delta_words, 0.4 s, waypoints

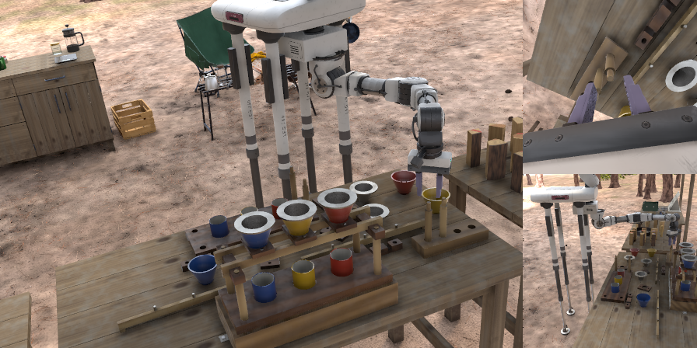R 383 810 1395, 0 100 1, -91 0 43, 41. Base. Camera 1010, -5 45 89, 99 12 0

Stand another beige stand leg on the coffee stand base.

R left 1 down 87 away 1 tipnear 1 B500500500
